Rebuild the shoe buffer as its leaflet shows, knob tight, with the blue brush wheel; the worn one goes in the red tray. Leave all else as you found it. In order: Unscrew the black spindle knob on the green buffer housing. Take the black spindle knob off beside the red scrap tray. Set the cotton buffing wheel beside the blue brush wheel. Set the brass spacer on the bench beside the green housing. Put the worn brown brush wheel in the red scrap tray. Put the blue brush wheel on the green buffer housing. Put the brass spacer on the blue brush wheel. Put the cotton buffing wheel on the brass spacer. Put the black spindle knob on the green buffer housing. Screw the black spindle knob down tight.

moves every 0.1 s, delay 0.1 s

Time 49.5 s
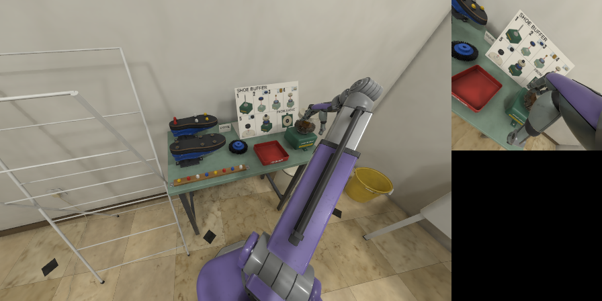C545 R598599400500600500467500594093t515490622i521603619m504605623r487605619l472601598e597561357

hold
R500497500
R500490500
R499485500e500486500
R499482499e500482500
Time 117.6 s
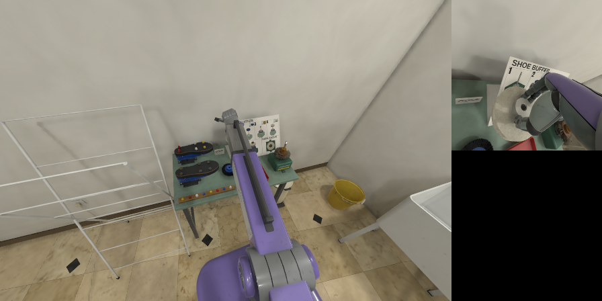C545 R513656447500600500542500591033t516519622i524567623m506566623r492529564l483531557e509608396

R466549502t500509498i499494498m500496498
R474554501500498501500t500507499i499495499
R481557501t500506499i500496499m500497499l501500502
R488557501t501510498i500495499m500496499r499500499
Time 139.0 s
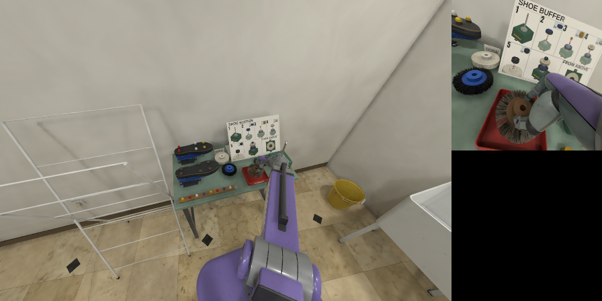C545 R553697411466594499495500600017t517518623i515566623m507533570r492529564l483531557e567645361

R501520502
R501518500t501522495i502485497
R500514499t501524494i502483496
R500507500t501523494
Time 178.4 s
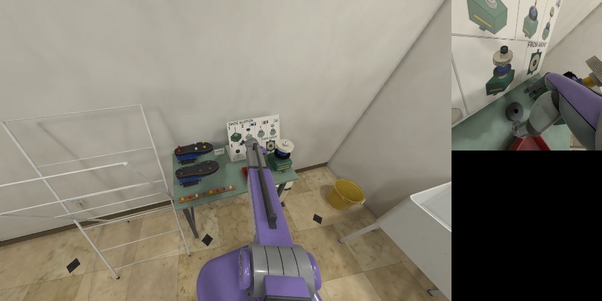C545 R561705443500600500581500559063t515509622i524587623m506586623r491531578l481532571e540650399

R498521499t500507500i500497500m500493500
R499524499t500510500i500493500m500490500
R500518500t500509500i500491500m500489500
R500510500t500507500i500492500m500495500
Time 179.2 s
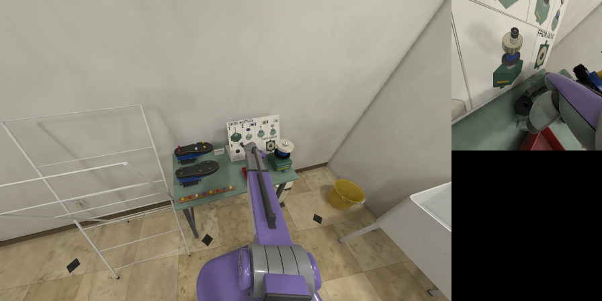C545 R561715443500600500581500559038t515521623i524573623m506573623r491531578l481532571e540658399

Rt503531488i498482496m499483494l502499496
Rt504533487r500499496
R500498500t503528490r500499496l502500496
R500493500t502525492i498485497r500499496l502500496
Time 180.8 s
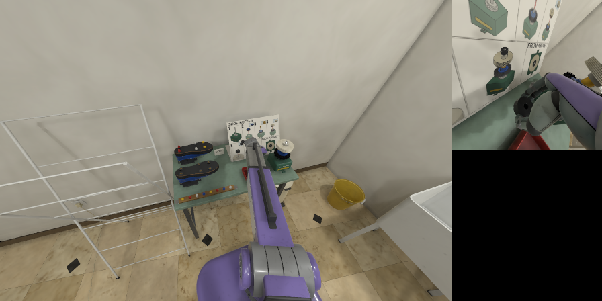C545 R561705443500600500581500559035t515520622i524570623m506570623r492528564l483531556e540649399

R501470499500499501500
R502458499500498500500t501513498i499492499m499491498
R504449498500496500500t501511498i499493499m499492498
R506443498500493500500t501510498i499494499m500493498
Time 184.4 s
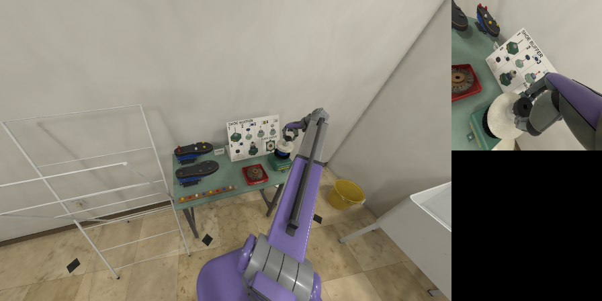C545 R601654438500600500432500574035t515518622i524568623m506569623r492529566l483531558e610606398

R499502500t501516497
R498505500t501514497
R498507500t501512498
R498507500t501511498i499494499
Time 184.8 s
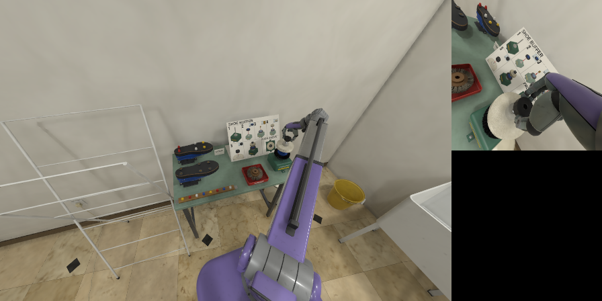C545 R600655438500600500432500574035t516519622i525568623m507569623r492529564l483531557e609607398

R499507500t501512498
R499506500m499493498
R500503499
hold
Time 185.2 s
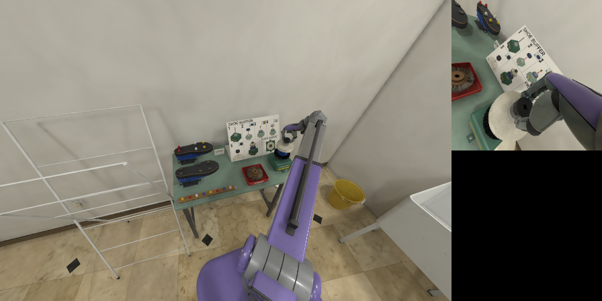C545 R600658438500600500432500574035t516518622i525568623m506569623r492529564l483531557e609610399

Rt501512498
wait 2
R500500500500508500500i499495499m500494498
R500500500500516500500
R501500500500526500500
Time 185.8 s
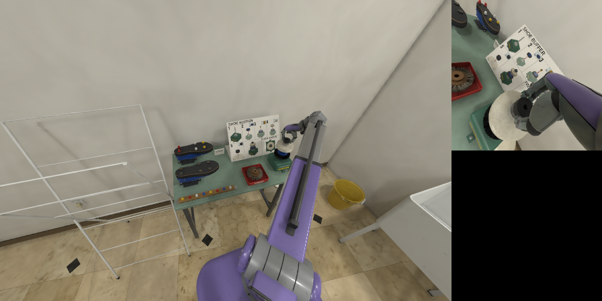C545 R600659438500600500435500576035t515518622i524568623m506568623r492529564l483531557e609610398

R501500500501533500500t502514497m500493498
R502500500501545500500t502517496i499494499
R502500500500555500500t502518496i499493499m500492497
R502500499500560499500
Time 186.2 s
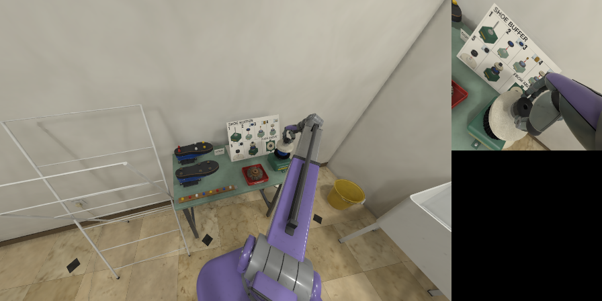C545 R601659439500600500473500596035t516519622i524568623m506569623r492529564l483531557e600610391

R501500499500561499500t501515497
R501500499501562499500t501514497
R501500499500562499500
R501500498500561498500t501513498i499493499m500492498
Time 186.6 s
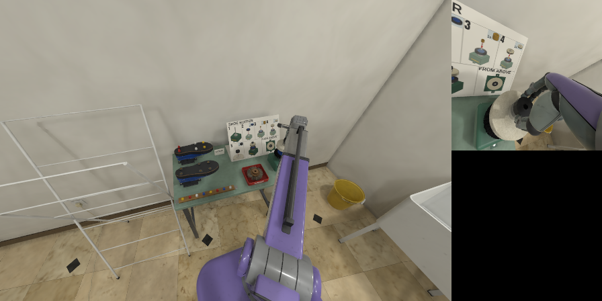C545 R601659439499600500551501586034t516519622i525568623m506569623r492529564l483531557e582610390

R501500498499562498500t501512498i499494499
R500500498499562499500
R500500498499562499500t501511498m499492498
R499500498499562499500t502510498m499493498
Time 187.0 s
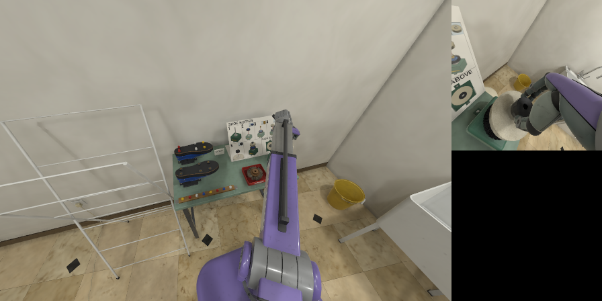C545 R602659438499600501598501521035t515519622i525568623m507569623r492529564l483531557e570610404

R499500498499562500500t502509498i499495499
R499500499499562501500
R499501499500557501500
R499502500500538500500t502513498i499494499
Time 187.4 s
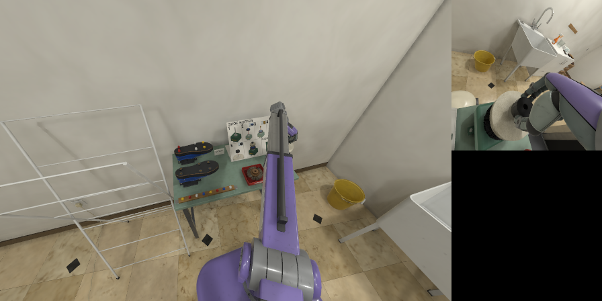C545 R602659437500600502582501442035t516519622i525568623m506569623r492529564l483531557e571610425

Rt502515497m500492497
R500501500i498493499
Rt503513497
R500501500499500501500
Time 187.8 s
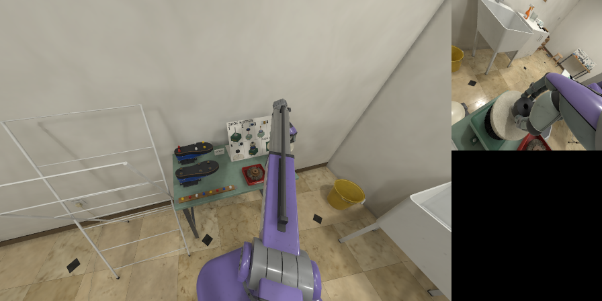C545 R602659438501600502558501419035t515519622i524569623m506570623r492529564l483531557e576610433

Rt503512498i499493499
hold
Rt501506499i500497499m500496499r500500499
Rt500501500i499500500m500501500r500501500l499500500
R499500500500499501500t500499500i500501500r499500500l499500500
Rr499500500l501500500
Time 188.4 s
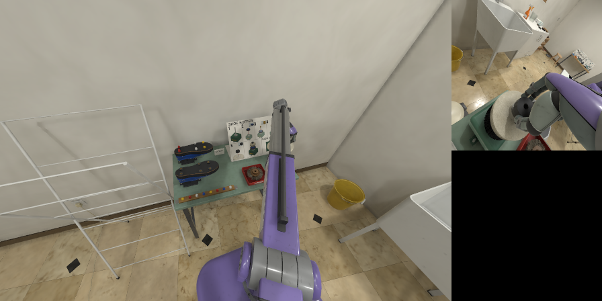C545 R602659438501600501558500419037t515518622i524570623m506571623r492529564l482531557e576610433

Rt500499500i500501500m500501500r500499500l501500500
Rt500499500
R499499500499498500500t500495500i499505500m500505500l500500501
R499498500499495500500t500494500i499511499m500510500r500500503l501500505
R499498499499482500500t500496500m500508500r499502510l500501509
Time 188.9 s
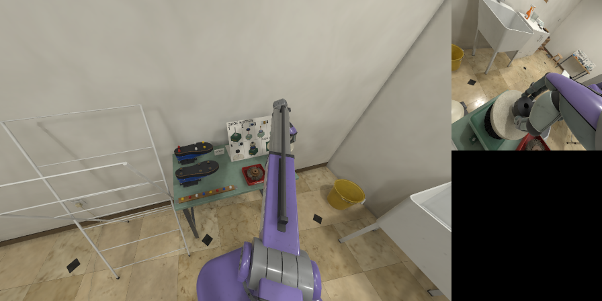C545 R601659438500600501559501419040t515517622i524571623m506572623r492529565l482531557e576610433

R500498499500462500500t500499500i500505500m500504500l500500506
R500499499500446500500t500502500i501500500l500500506
R500499499500439500500m500499500r500501503l500500505
R500499499500438500500r500501503l500502506
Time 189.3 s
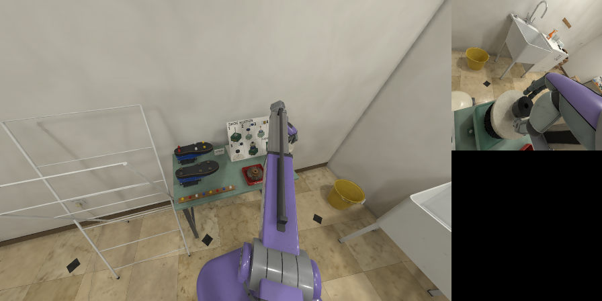C545 R601659438500600500588500452053t515513622i523581623m506581623r491530574l482531565e570610423

R500498499501437500500l500502504
R499498499501438500500r500500501l500501502
R499498499502438500500l500500501
R500499499502438500500
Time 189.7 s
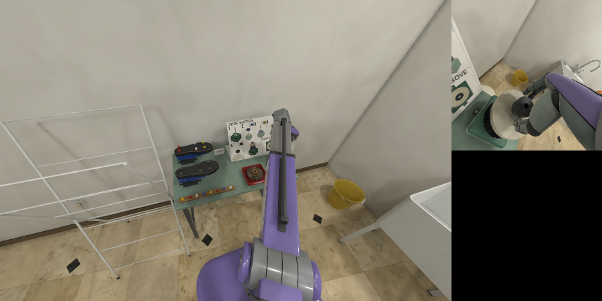C545 R601659438499600498595501533050t515515622i524580623m506580623r491531578l482532570e570610402

R501498499502438500500
R501498499502437500500
R501498499502438501500
R500498499501438501500
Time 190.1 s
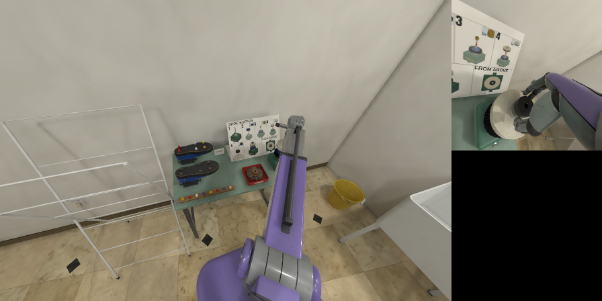C545 R601659438500600498549501587050t515515622i524580623m506580623r491531578l482532570e584611389

R500498500501438501500
R500498500501437501500
R501498500501437502500
R500498499500450502500
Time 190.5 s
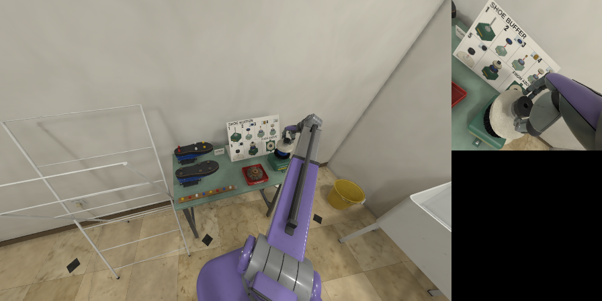C545 R601659438502600499459501591050t515515622i524580623m506580623r491531578l482532570e603610393

R500498499500472502500
R500499499500490501500
R500499499500498501500
hold
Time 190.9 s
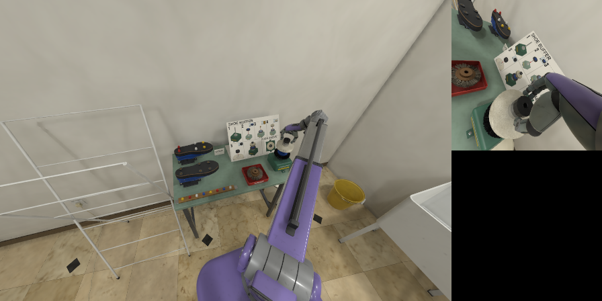C545 R601659438501600500423500564050t515515622i524580623m506580623r491531578l482532570e612610401

Rt500501500i500497500m500498500
Rt500504500i500494500m500495500
Rt500508500m500495500
R499499500500501500500t500509500i500495500m500495500
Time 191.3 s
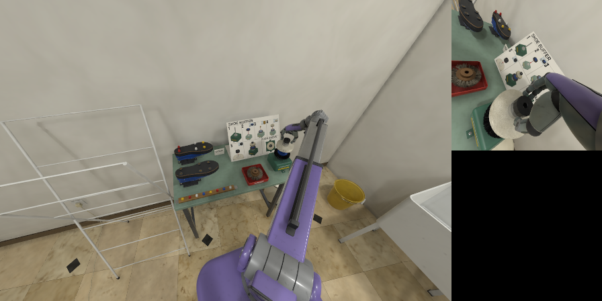C545 R601659438500600500423500564047t515516622i524577623m506578623r491531578l482532570e612610401

Rt500501500i500495500m500495500
R499499500500501500500t500499499i499499500m500498499
R499500499500501500500t501516495i499492499m500492497r500499497l501500498
R499500499500504500500t503531488i498485497m500485494r500499496l502499496
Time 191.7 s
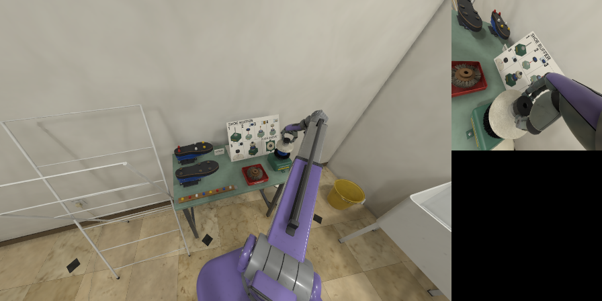C545 R601659438500600500423500564038t515519622i524573623m506572623r491531578l482532570e612610401

R499499499500510500500t504537485i498481495m500482493r500499496
R499499500500528500500t505534486m499484494r500499496l502500496
R499499500500547500500t505535486i498479495m499481494r500499496l502500496
R500499500500559499500t505533488i498482496m499483495r500499496l501500496
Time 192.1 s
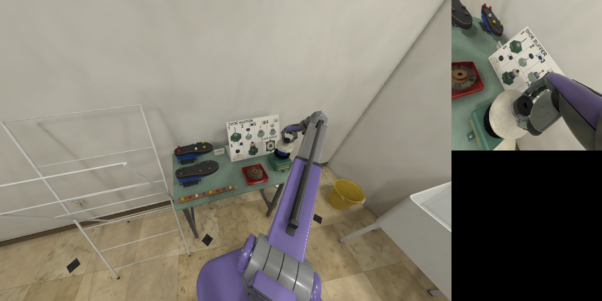C545 R601659438500600499435500576033t514522621i524571623m506570622r492530574l483531565e609611398

R500499500500562499500t504528490i498484497m500486496r500499496l501499496
R500499499501563499500t504523493i498488498m500489497r500499496l500499496
R500499499501563499500t504516496i498491499m500493498r500499496l500500497
R499500499501562499500t504511497i499494499m500494498r500499496
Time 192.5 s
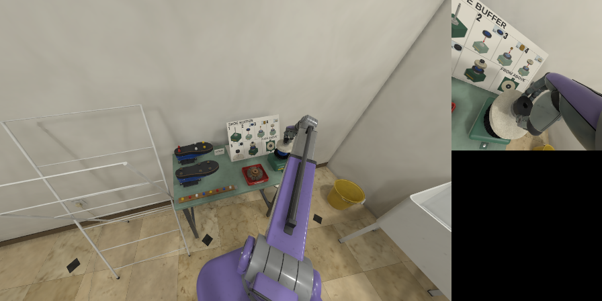C545 R601659438499600499499501600033t514521622i524570623m506569622r492529570l484530561e592611388

R499500500500562499500t503508499i499495499m500496499r500500496l500501498
R499499500500563498500t502506499i499496499m500497499l500501499
R500499500499563498500t503507499i499495499m500496499r500501498l501500501
R500499500499563499500t503513497i499493499m500494498r500501498
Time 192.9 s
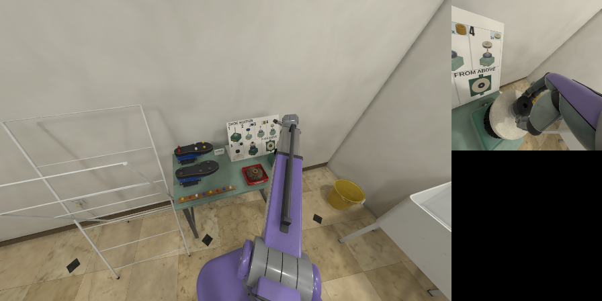C545 R601659438498600500573501569035t514520622i524571623m506570623r492528566l483531557e575611394

R500499500499563499500t504519495i499490498m499491497
R500499500499563499500t504522494i499489498m499490497r500500497l500500501
R499499500499563499500l500501500
R499499500499562499500t505523494i499488498m500489497
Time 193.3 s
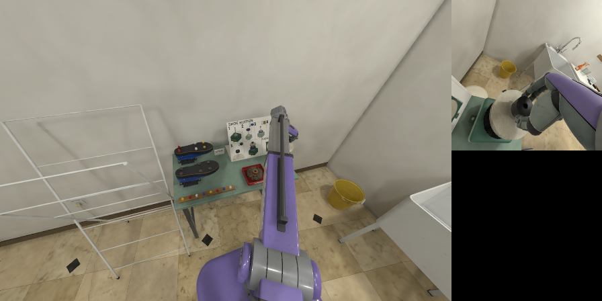C545 R601659438499600501598501481034t514521622i524570623m506570622r492529565l483531557e568611414

R500500500500559500500t505522494l501500500
R501501500500540500500t505520495
Rt505518495i498489498m500490497
Rt505516496i498490498m500491497
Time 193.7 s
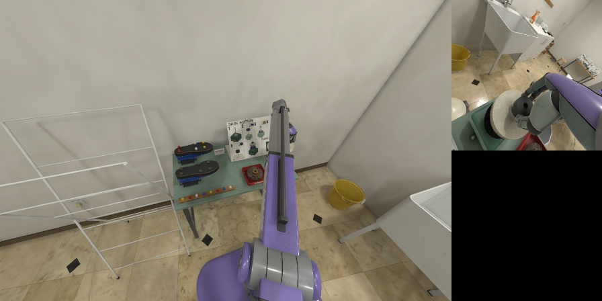C545 R601659438501600502561501421034t514521622i524571623m506570623r492529564l483531556e575610432

Rt505514497i499491499m500492498
Rt504513497i499492499m500493498
Rt502507499i500496499m500496499r500500499
R501500500t500501500i499500500m500499500r500500501l500501500
Rt500499500m500501500r499500500l499500500
Ri500501500r500500499l500499500
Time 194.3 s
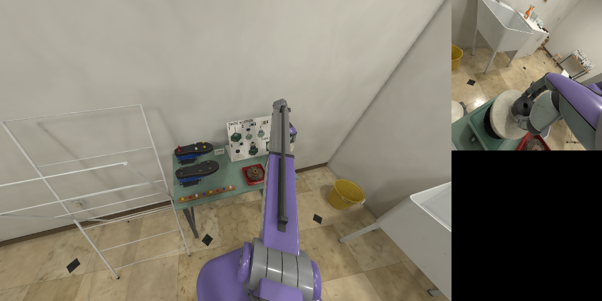C545 R601659438501600501558500419036t514520622i524572623m506570623r493529564l483531556e576611433

R501500500500498500500m500501500r500500499l501500500
R500498500499494500500t501499500i500501500m500501500l501500500
R499498500499481500500t501495500i500505500m500505500r500500501l500500501
R500498499499462500500t501493500i500507500m500509500r499501506l499501505
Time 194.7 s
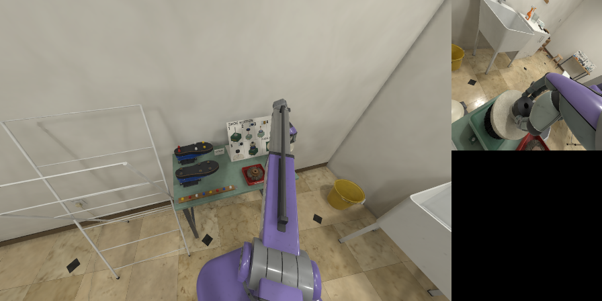C545 R601659438500600501561500421039t514519622i523573623m506572623r492529564l483531556e575611433

R500499499500446500500t500496500m501509500l500499508
R500499499500439500500t500499500m501504500l500501507
R499499499501437500500t500501500r500501507l500501509
R500498499501438500500t500501500m500499500r500502507
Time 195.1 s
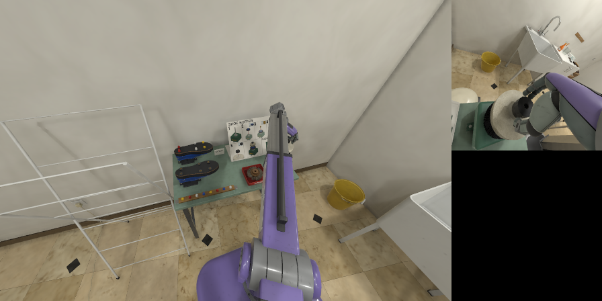C545 R602659438499600499592500461052t515514622i523579623m506581623r492529570l482531562e569611418

R499498499501438500500r500501504
R499498499501438500500r500501502
R500499499502437500500l500501502
R500498499502438500500
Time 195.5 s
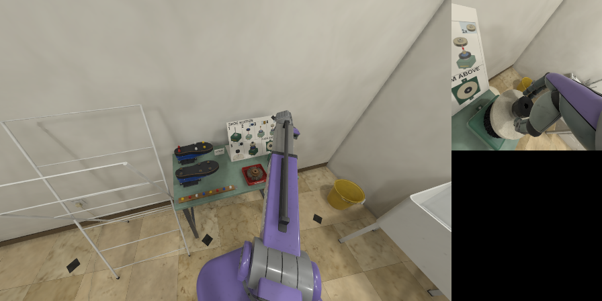C545 R601660438499600498586502552051t515515622i523580623m506581623r492531577l482532569e573611397

R501498499502438501500
R501498499502438501500
R501498499502438501500
R500498499501438501500
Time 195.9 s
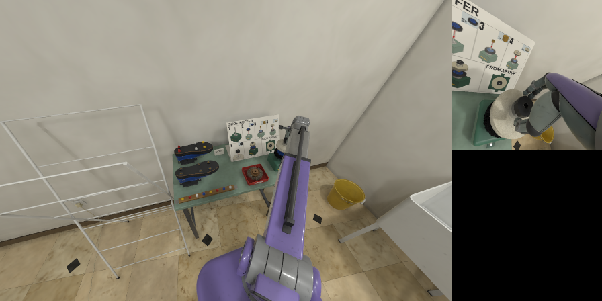C545 R601660438501600498520502598051t515515622i523580623m506581623r492532578l482532570e589611388

R500498500501438502500
R500498500500437502500
R500498500500450502500
R500498499500472502500
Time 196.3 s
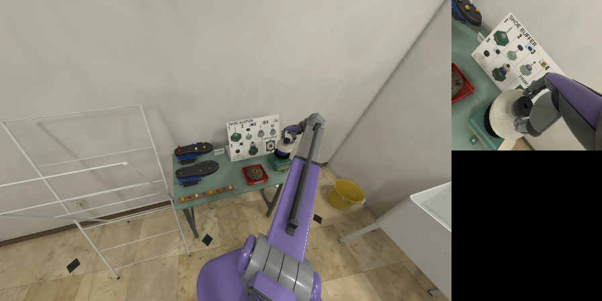C545 R601659438501600500441501581051t515515622i523580623m506581623r492532578l482533570e607611396

R500499499500490501500
hold
hold
R499499499t500501500m500498500
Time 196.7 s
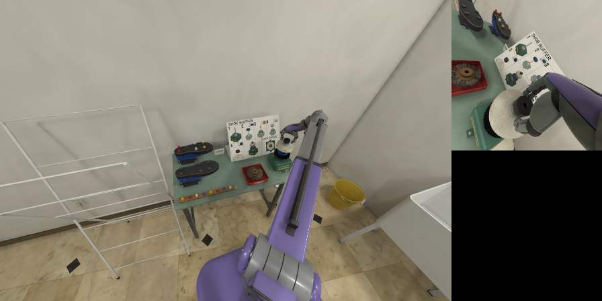C545 R601659438500600500423500564051t515515622i523580623m506581623r492532578l482533570e612611401

Rt500505500i500497500m500495500
R499499499500501500500t500508500i500493500m500495500
Rt500509500i500496500m500494500
Rt500501500i500496500m500494500
R499499500500501500500t500499499i500497499m500498499
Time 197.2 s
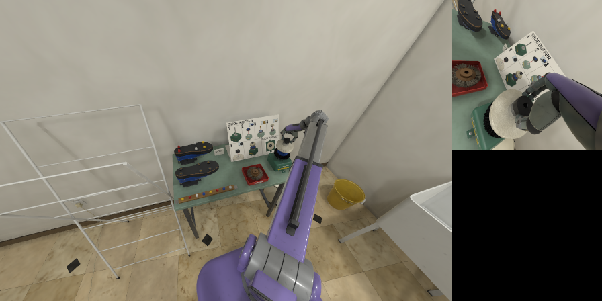C545 R601659438500600500423500564039t515520622i523575623m506574623r492532578l482533570e612611401

R499500500500504500500t501513496i499490498m500493497r500499497l501499498
R499500500500510500500t503529490i499483497m499486495r500499496l501499496
R500499500500528500500t505538484i498480495m499482493r500499496l502499496
R500499500500547500500r500499496l502499496
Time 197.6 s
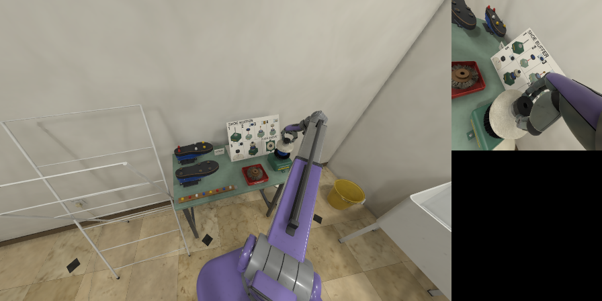C545 R601659438500600500427500569035t514521621i524570622m506571622r492531576l482532568e611611400

R500499499500559500500t505538484i497479494m500482493r500499496l502500496
R500499500501562499500t504534486i497480495m500483494r500499496l501499496
R500499500501562499500t504529490i498483497m500486496r500499496l501499496
R500499499501562499500t504524493i498487498m500489497r500499496l500499496
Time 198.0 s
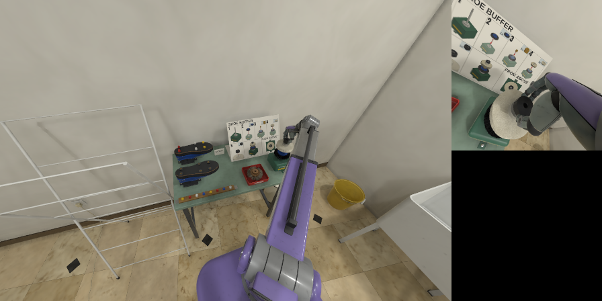C545 R601659438499600499499501600033t513522621i524569623m506570622r492530571l484531562e597611389

R500499499500562499500t504517495i498490498m500492498r500499496
R500500500500562498500t504512497i498492498m500494498r500499496
R500500500500563498500t504508498i498494499m500495499r500500496l500501499
R500499500500563498500t504506499i498495499m500497499
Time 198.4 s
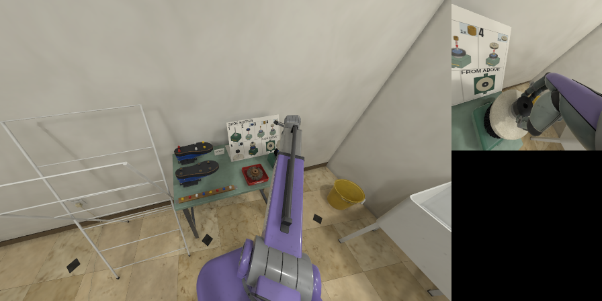C545 R601660438499600500573501568035t514521622i525570623m506570622r492528567l483530558e578611391

R500499499499563499500t504510498i498494499m500496499
R500499499499563499500t504517496i498491498m500493498r499501497
R499499500499563499500t504522494i498489498m500491497
R499499500499563500500t504524494i498488498m500490497l501500500
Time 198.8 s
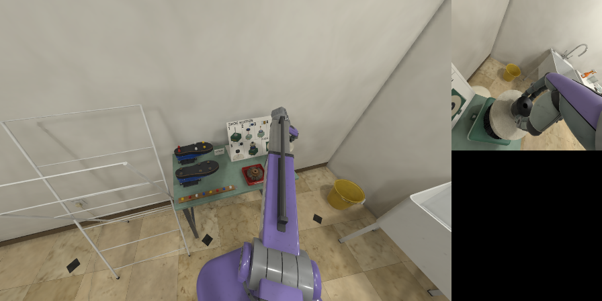C545 R602659438499600501600501492035t515520622i524570623m506570622r492529565l483531557e568611408

R499499500499563500500r500500498
R501501500499558500500t504521494
R501501500500538500500t504518495m500491497
R501501500500517501500t504514496i499490498m500492498
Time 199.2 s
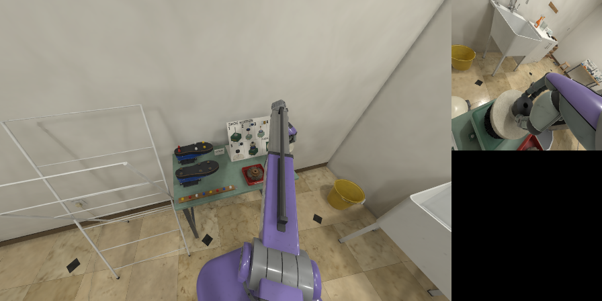C545 R601660438501600502569501428034t514522622i524570623m506571623r492529564l483531557e573611430

Rt505512497i499491498m500493498
Rt505510498i499492499m500494499
Rt504512498
R501500500t502506499i499496499m500497499r500500499
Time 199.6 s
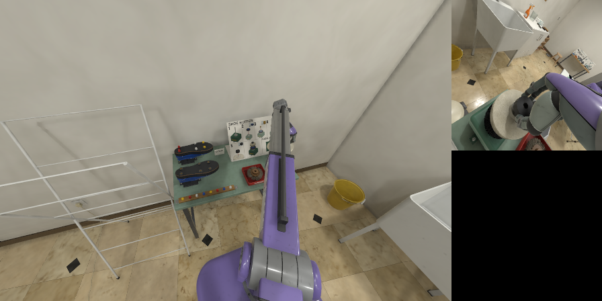C545 R601660438500600501558501418035t514521622i524570623m506571623r492529564l483531556e576611433

Rt499500500i500500499m500500499r500500501l500500501
R501500500500499500500i500501500m500501500r499500500l499500500
Rt500499500r500500499l500500499
R500499500499498500500i500501500m500501500r500500499l501500500
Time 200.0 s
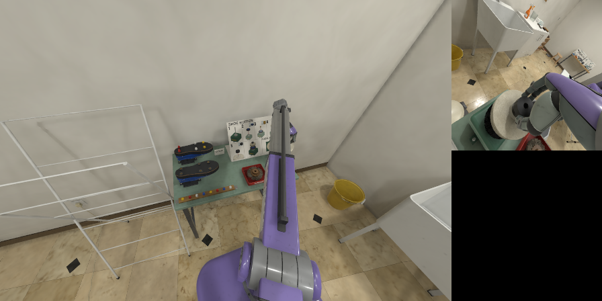C545 R601660438500600501558501419037t513519622i524571623m506572622r492529565l483531557e576611433

R499498500499495500500t501499500i500501500m500501500l501500500
R499498500499482500500t501496500i500505500m500505500r500500501l500500501
R500499499499461500500t501495500i500508500m501508500r500501507l500500506
R500499499500446500500t501497500r499501506l500499507
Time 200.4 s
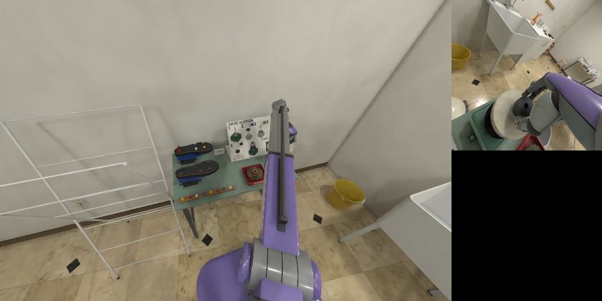C545 R601659438500600500566500425041t514518622i524573623m506575623r492529565l483531556e574611431

R499498499500439500500m500503500l500501507
R499498499501438500500r499501503l500501504
R500499499501437500500m500499500r500501503l500501503
R500499499501437500500r500501503
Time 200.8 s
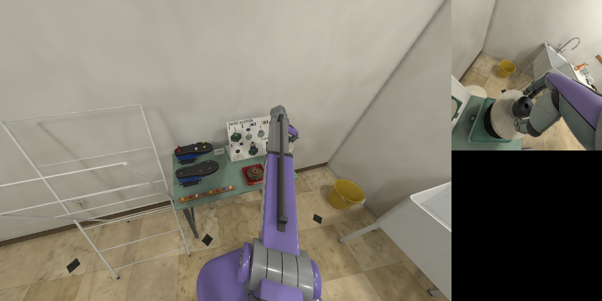C545 R601660438499600499600501501051t515515622i524580623m506581623r491530572l482531564e568611413

R500499499501437500500r500501503l500501502
R500498498502438500500r500501503l500501502
R500498499502438500500r500500503l500501505
R500498499502438500500
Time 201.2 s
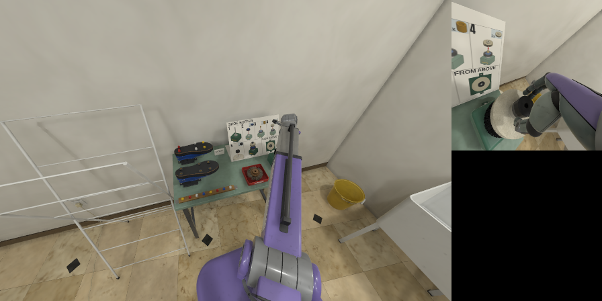C545 R601660438499600498573502568050t515515622i524580623m506580623r491531576l482532566e576611394

R501498499502438501500
R501498499502438501500
R500498500501438502500
R500498500501438502500
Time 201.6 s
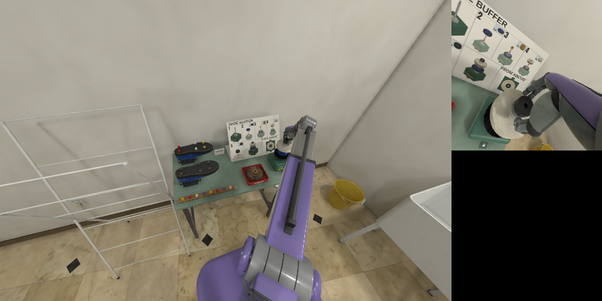C545 R601660438501600499489501599050t515515622i524580623m506580623r491531578l482532570e593611388

R500498500500437502500
R500498499501450501500
R500498500500471501500
R500499499
